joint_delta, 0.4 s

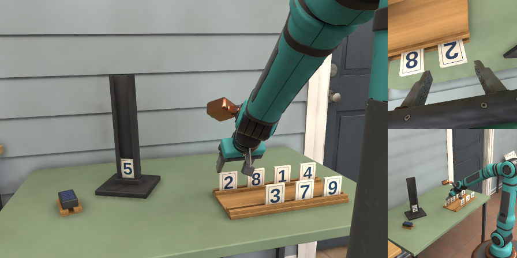R joints 6 -8 132 24 16 -30, 654 -37 105, 66 4 -75, -6 100 1, 73. Camera -139 213 413, 96 -17 -23, -18 -98 -2

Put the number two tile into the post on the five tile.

R500502502498497501500
